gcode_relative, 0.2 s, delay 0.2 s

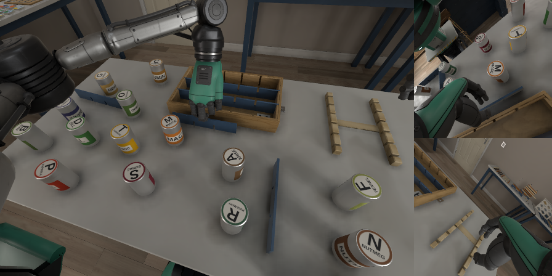R 537 -290 975, 1 -1 -100, 98 20 1, 40, tips 15 19 124, 24 74 126, 6 75 125, -10 41 66, -21 39 59. L 494 155 898, 27 1 -96, 96 7 27, 17, tips 15 -31 125, 24 -63 125, 6 -63 125, -10 -40 66, -21 -39 60. Base. Head 17 43. Camera 152 24 1244, 57 21 -79, 29 -96 -5

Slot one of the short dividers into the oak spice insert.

T1 G91 G1 X0.0 Y0.0 Z0.0 A0.0 B0.0 C0.0 S40.5
T2 G91 G1 X0.0 Y0.0 Z0.0 A0.0 B0.0 C0.0 S16.6
